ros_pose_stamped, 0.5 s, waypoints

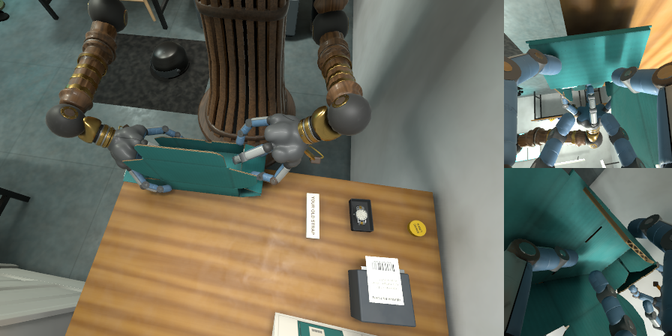R 622 -83 838, -1 74 -67, 0 67 74, 27, tips 0 -31 176, 81 -2 180, 0 15 179, -78 2 178. L 598 151 920, 12 -74 -66, 76 49 -42, 77, tips 0 55 178, 66 9 177, 0 -41 179, -41 0 179. Base. Camera 881 234 1531, -38 -10 -92, -17 98 -4
right_pose: {position: {x: 0.6219, y: -0.0825, z: 0.8379}, orientation: {x: 0.003, y: -0.913, z: -0.408, w: 0.002}}
right_gripper: {position: 0.0265}
right_thumb: {thumb_x: 0.0000, thumb_y: -0.0313, thumb_z: 0.1756}
right_index: {index_x: 0.0815, index_y: -0.0016, index_z: 0.1805}
right_middle: {middle_x: 0.0001, middle_y: 0.0149, middle_z: 0.1793}
right_ring: {ring_x: -0.0784, ring_y: 0.0017, ring_z: 0.1783}
left_pose: {position: {x: 0.5977, y: 0.1508, z: 0.9197}, orientation: {x: 0.363, y: 0.836, z: -0.348, w: 0.220}}
left_gripper: {position: 0.0766}
left_thumb: {thumb_x: 0.0000, thumb_y: 0.0549, thumb_z: 0.1783}
left_index: {index_x: 0.0664, index_y: 0.0089, index_z: 0.1774}
left_middle: {middle_x: -0.0004, middle_y: -0.0412, middle_z: 0.1790}
left_ring: {ring_x: -0.0410, ring_y: -0.0003, ring_z: 0.1787}
base: {forward: 0.0000, left: 0.0000, turn_left: 0.000}

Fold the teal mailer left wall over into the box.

right_pose: {position: {x: 0.6213, y: -0.0796, z: 0.8297}, orientation: {x: 0.001, y: -0.910, z: -0.415, w: 0.004}}
right_gripper: {position: 0.0534}
right_thumb: {thumb_x: 0.0000, thumb_y: -0.0583, thumb_z: 0.1837}
right_index: {index_x: 0.0743, index_y: -0.0012, index_z: 0.1807}
right_middle: {middle_x: 0.0001, middle_y: 0.0155, middle_z: 0.1793}
right_ring: {ring_x: -0.0730, ring_y: 0.0017, ring_z: 0.1782}
left_pose: {position: {x: 0.5966, y: 0.2000, z: 0.8726}, orientation: {x: 0.358, y: 0.822, z: -0.377, w: 0.232}}
left_gripper: {position: 0.0814}
left_thumb: {thumb_x: 0.0000, thumb_y: 0.0504, thumb_z: 0.1786}
left_index: {index_x: 0.0511, index_y: 0.0000, index_z: 0.1785}
left_middle: {middle_x: -0.0001, middle_y: -0.0502, middle_z: 0.1786}
left_ring: {ring_x: -0.0502, ring_y: -0.0003, ring_z: 0.1786}
base: {forward: 0.0000, left: -0.0001, turn_left: 0.000}
